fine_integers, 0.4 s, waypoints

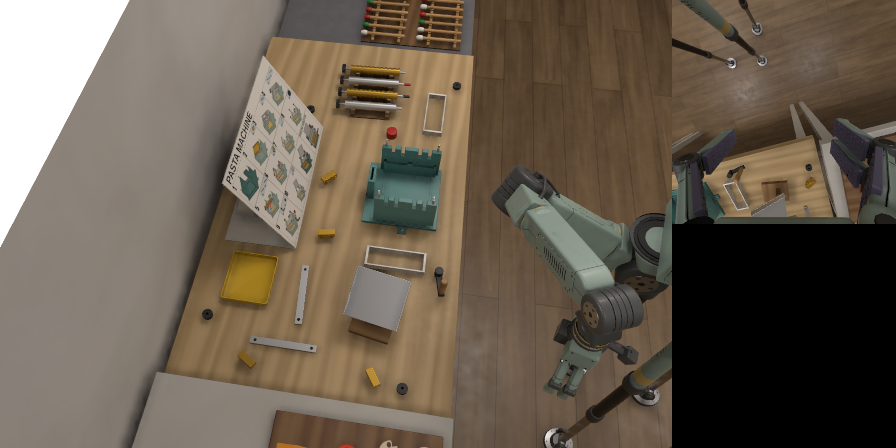R 363 338 262, 0 0 -100, 7 100 0, 111. Base. Camera 598 850 1387, 21 -49 -85, -93 -37 -2
36340,33765,26225,1172,31392,-7,11090,0,0,0

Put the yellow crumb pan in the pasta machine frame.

41206,31609,24308,5653,30907,6,5378,2,-2,0
